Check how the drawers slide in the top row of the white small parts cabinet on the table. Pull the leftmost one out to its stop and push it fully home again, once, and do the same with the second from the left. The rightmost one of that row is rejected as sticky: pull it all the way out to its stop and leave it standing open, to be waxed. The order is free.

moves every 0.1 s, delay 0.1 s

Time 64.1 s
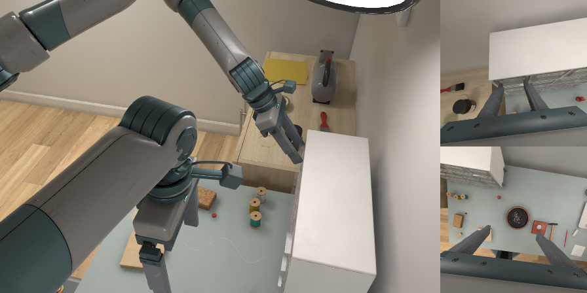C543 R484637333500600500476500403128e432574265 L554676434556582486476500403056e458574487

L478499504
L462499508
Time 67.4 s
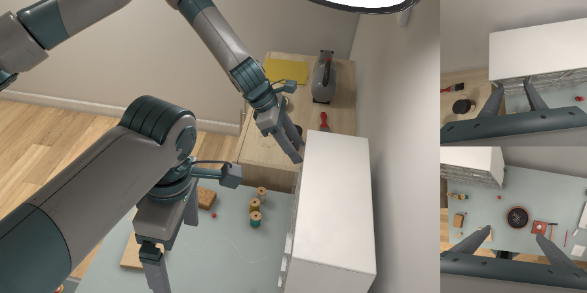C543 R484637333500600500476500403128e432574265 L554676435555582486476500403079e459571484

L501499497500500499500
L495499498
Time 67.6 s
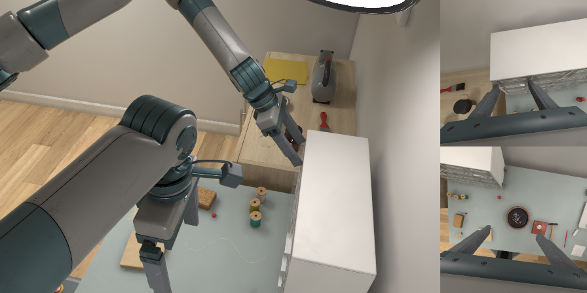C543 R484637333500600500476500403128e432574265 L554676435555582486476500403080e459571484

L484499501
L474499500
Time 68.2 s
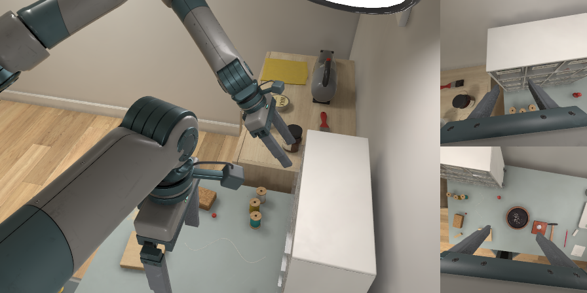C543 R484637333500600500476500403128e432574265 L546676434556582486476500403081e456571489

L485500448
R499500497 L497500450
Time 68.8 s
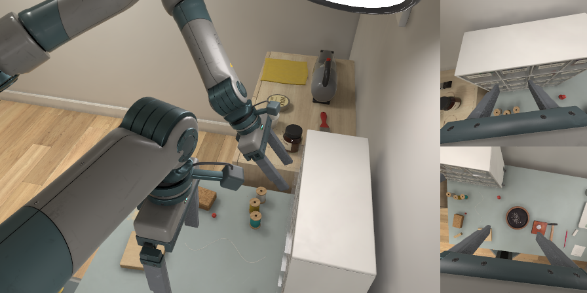C543 R484637333500600500476500403128e432574265 L543676413556582487477500403081e463570477

hold
L504498498
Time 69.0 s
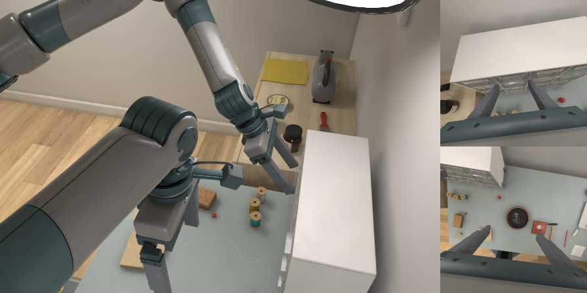C543 R484637333500600500476500403128e432574265 L547676411556582487477500403081e464570473

hold
L499498500500500500465
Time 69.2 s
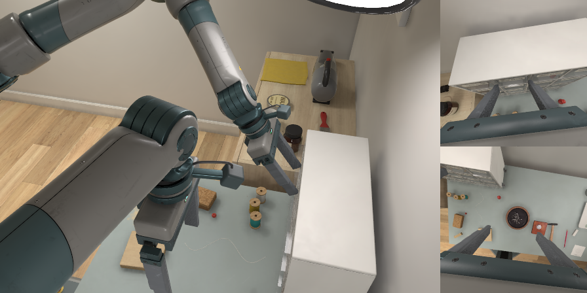C543 R484637333500600500476500403128e432574265 L548676411556582486476500403081e465570473

hold
hold
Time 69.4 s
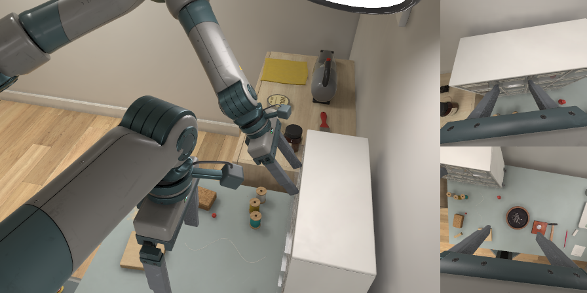C543 R484637333500600500476500403128e432574265 L548676411556582486476500403059e465570473

hold
L494499501
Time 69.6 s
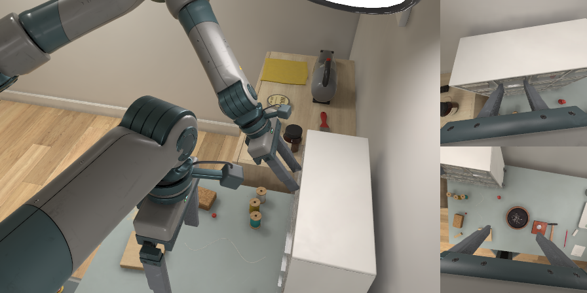C543 R484637333500600500476500403128e432574265 L548676411556582486476500403056e465570473

L485499503
L470499506
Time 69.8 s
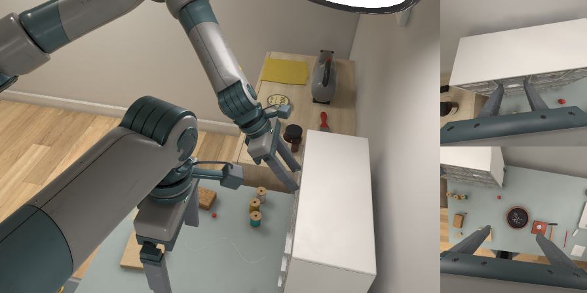C543 R484637333500600500476500403128e432574265 L547676411556582486476500403056e464570473

R498499500 L455499510
L444499513
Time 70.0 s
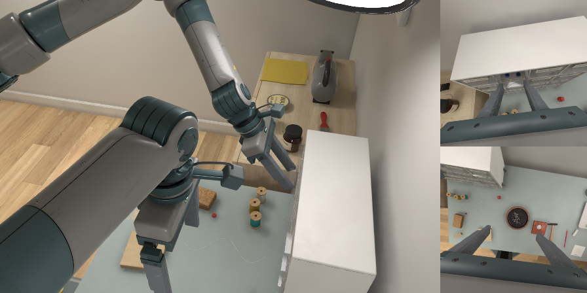C543 R484637333500600500476500403128e432574265 L543676412556582486476500403056e463570475

L439499514
L442499513
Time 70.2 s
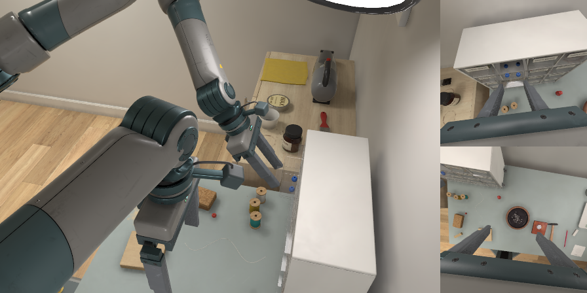C543 R484637333500600500476500403128e432574265 L534676414557581486477500403056e460570481

L450499511
L462499508
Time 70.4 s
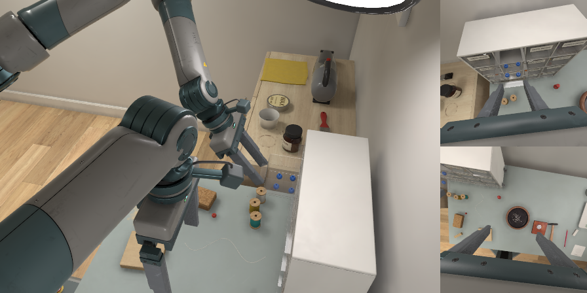C543 R484637333500600500476500403128e432574265 L523676417557581487477500403056e456571489

L474500505
L483500503
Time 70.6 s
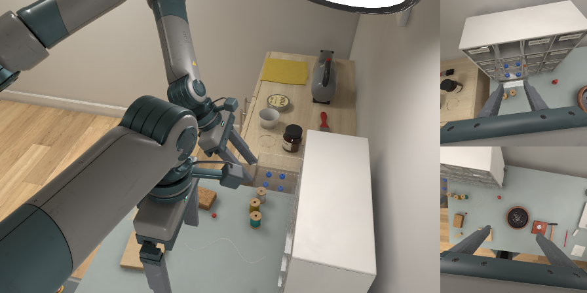C543 R484637333500600500476500403128e432574265 L519676418557581487477500403056e455571491

hold
hold
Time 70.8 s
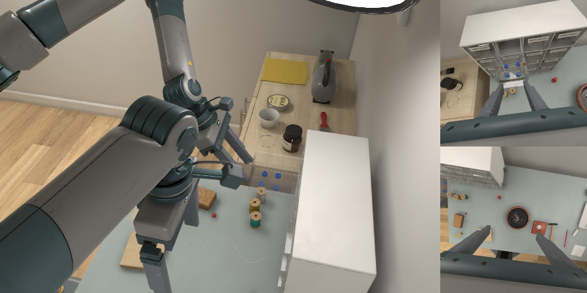C543 R484637333500600500476500403128e432574265 L518676418557581487477500403056e454572492

hold
L494500500
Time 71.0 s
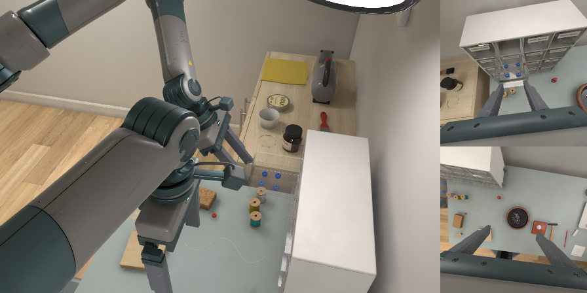C543 R484637333500600500476500403128e432574265 L518676418557581487477500403056e454572493

hold
L495500499
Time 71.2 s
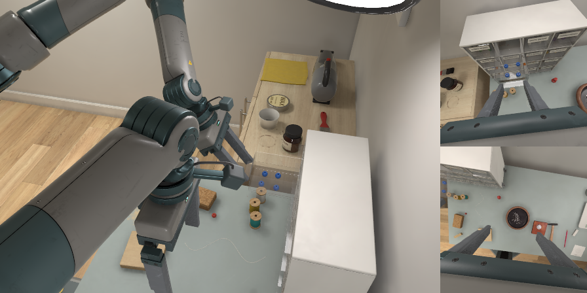C543 R484637333500600500476500403128e432574265 L518676418557581487477500403056e454572492

L504500497
L516500495
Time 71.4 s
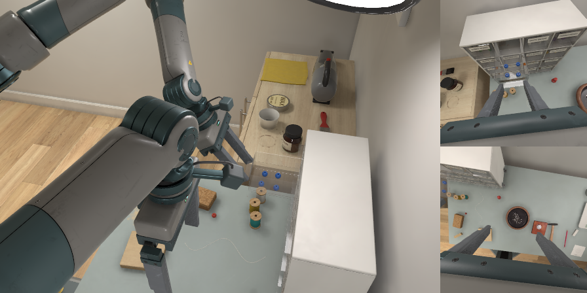C543 R484637333500600500476500403128e432574265 L518676418557581487477500403056e454572492

L535500490
L550500487e520498468
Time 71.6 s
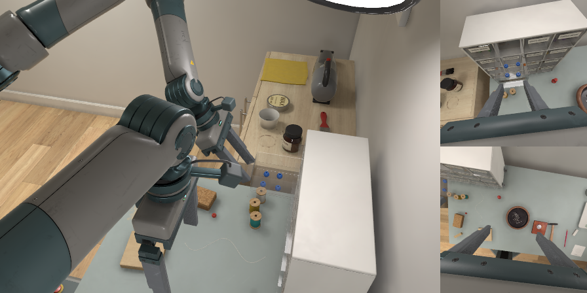C543 R483636333500600500476500403128e432574265 L521676417556582487477500403056e455571489

L558500485e523499462
R500500499 L558500485e523501461
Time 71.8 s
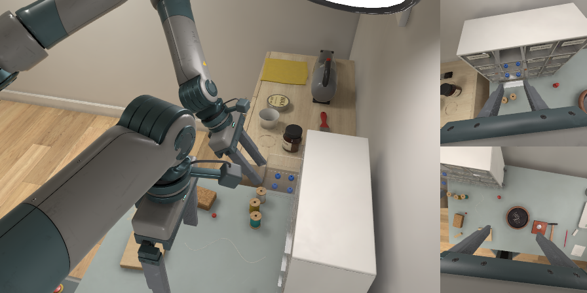C543 R483637333500600500476500403128e432574265 L528676416556582486476500403056e457570487

L551499487e521502462
L542499489e517504468
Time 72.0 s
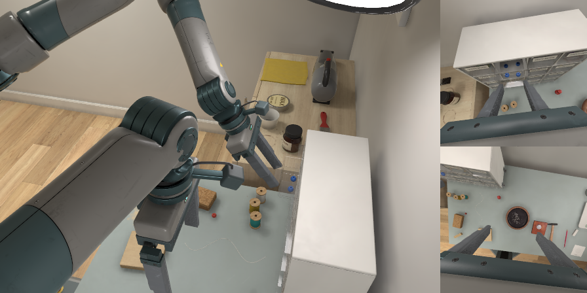C543 R484637333500600500476500403128e432574265 L540676413555582486476500403056e462570478

L529499492
L519499495
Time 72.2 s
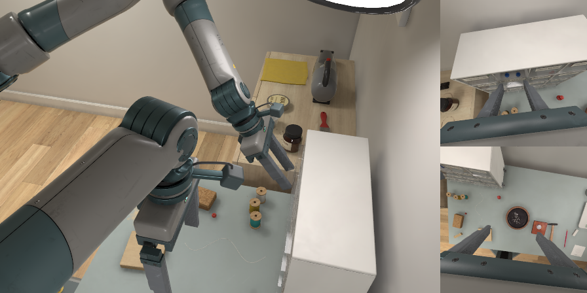C543 R484637333500600500476500403128e432574265 L545676412555582486476500403056e463570476

L510499497
hold
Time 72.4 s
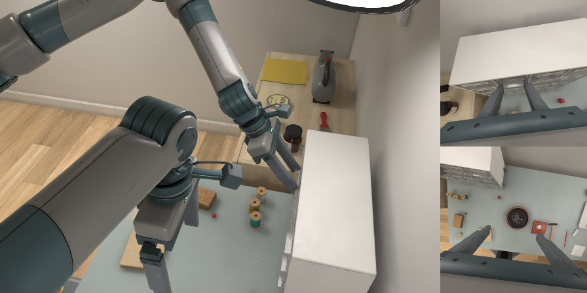C543 R484637333500600500476500403128e432574265 L548676411555582486476500403056e465570472

hold
hold
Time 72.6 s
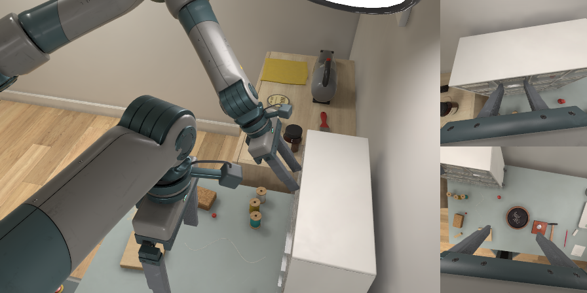C543 R483637333500600500476500403128e432574265 L548676411555582486476500403056e465570472

R500500499
hold
R502502502500500499495 L502499499501500499525
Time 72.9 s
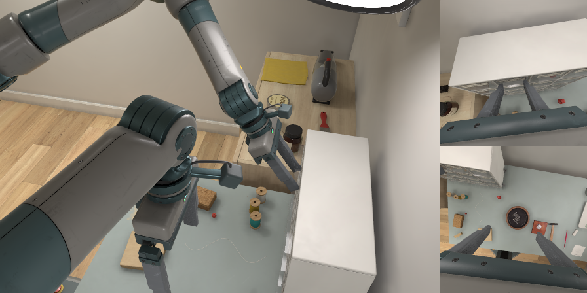C543 R483637333500600500476500403128e432574265 L548676411555582486476500403056e465570472

R507507507499500496500
R516516516498500492482 L498499500
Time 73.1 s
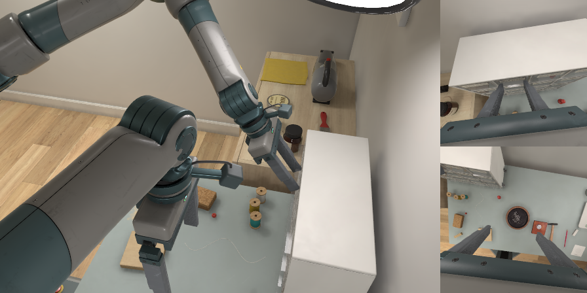C543 R484637333500600500476500403128e432574265 L548676411555582486476500403061e465570472

R526526527497500487500 L490497501
R533533537496500484487 L480492509
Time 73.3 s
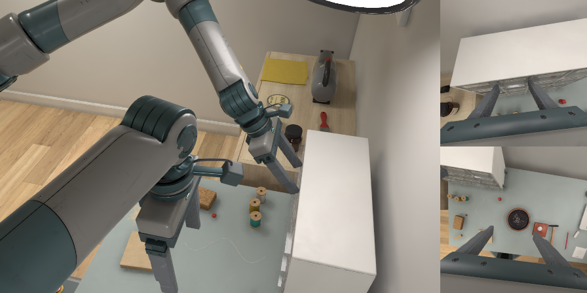C543 R486639335503600499476500403110e433575267 L548676411556582486476500403080e465570472

R535536543496500481500 L470484522
R535536546496499480486 L464476533
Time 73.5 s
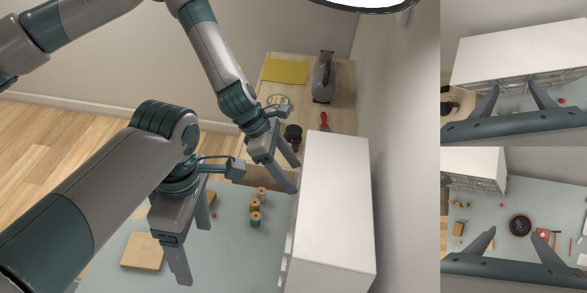C543 R491644340511599497476500403097e436576271 L546675411556582487476500403081e464570474

R536536546496499479500 L463472540
R538537545496499480497 L466472541
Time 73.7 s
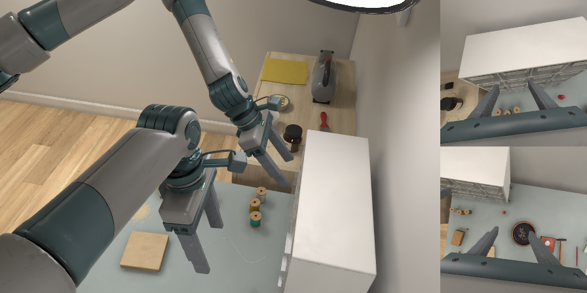C543 R497650347521598494476499403083e440579278 L541672416556582487476501403081e460567480

R541539541496500480500 L471474539
R542539536496500480500 L476478533500500501500
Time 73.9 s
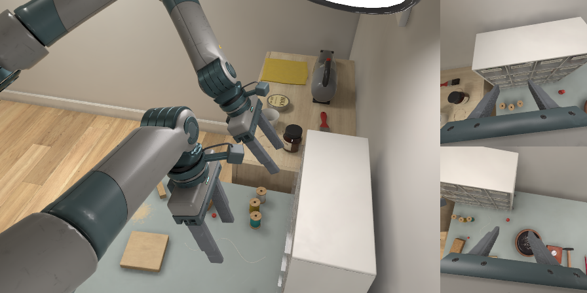C543 R503656355532594492476500403080e443582285 L535667423556581486476500403081e453565488

R542537529496500481500 L482483525
R537531522497499484500 L487488515
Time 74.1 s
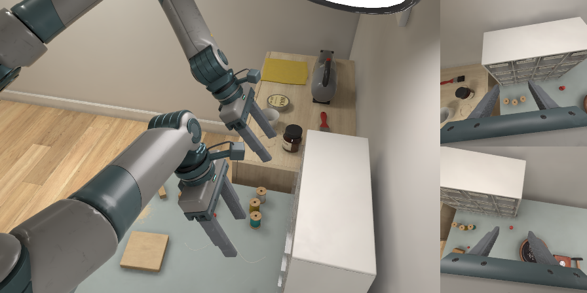C543 R510663361541591489476499403080e446586293 L532664429556581486476500403081e448563495

R529523513498499487500 L492493507
R519514506499500491500
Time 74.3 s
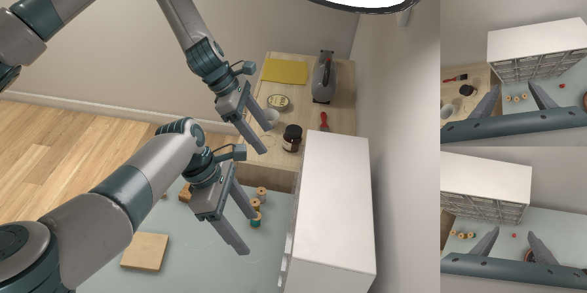C543 R517668365549586487476499403080e447590299 L529662433556582486476500403081e444562498

R510507502
hold
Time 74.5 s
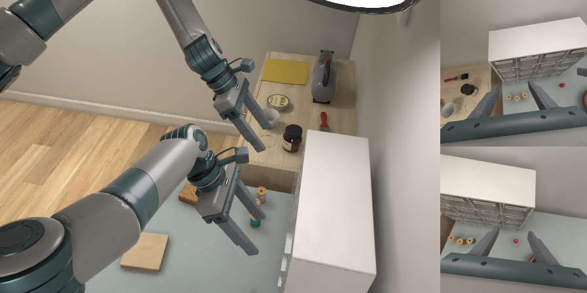C543 R521672367555583486476500403080e448593302 L529661433556582486476500403081e444562499

hold
hold
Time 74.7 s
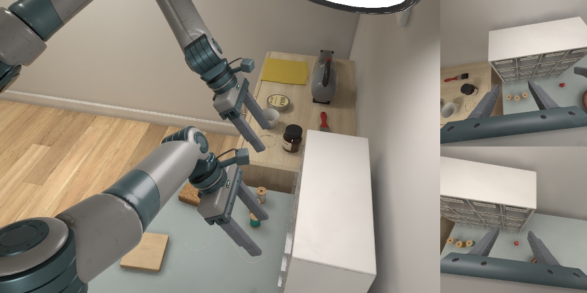C543 R522672367555582486476500403080e448593303 L529661433556582486476500403081e444562499

hold
hold
hold
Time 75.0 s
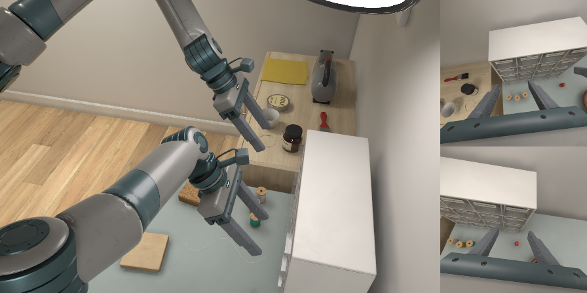C543 R522672367556582486476500403080e448593303 L529661434556582486476500403081e443562499

R498498498 L498499499
R497498497
hold
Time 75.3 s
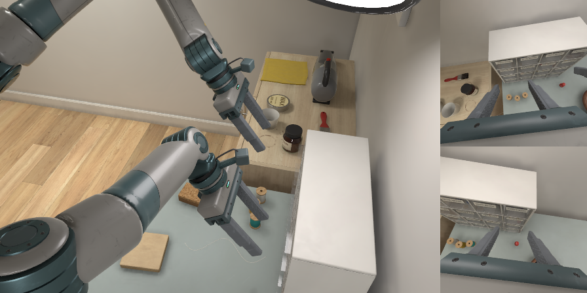C543 R522672367556582486476500403080e448593303 L529661433556582486476500403081e444562499

R498498498
hold
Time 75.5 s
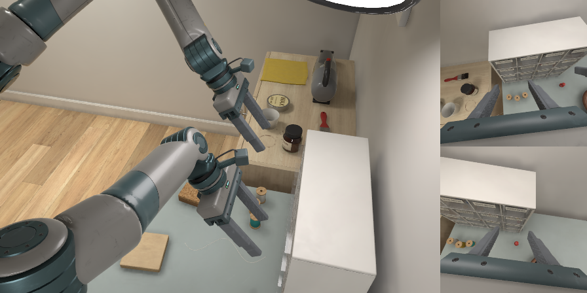C543 R522672367556582486476500403080e448593302 L528661433556582486476500403081e443562499

hold
R510503497
R521508495
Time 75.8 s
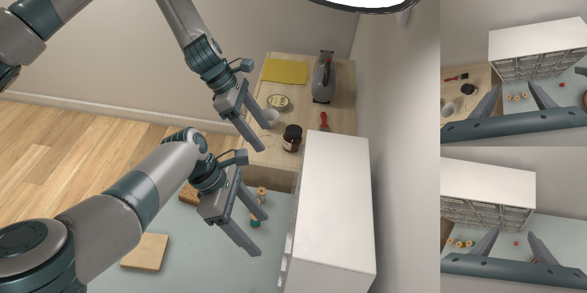C543 R522672367556582486476500403080e448593302 L528661433556582486476500403081e443562499

R530511493
R533510492
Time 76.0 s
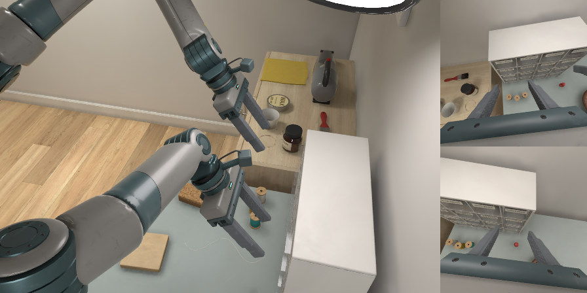C543 R524673366556582486476500403080e448594303 L528661434556582486476500403081e443562499

R529505493
R522502494
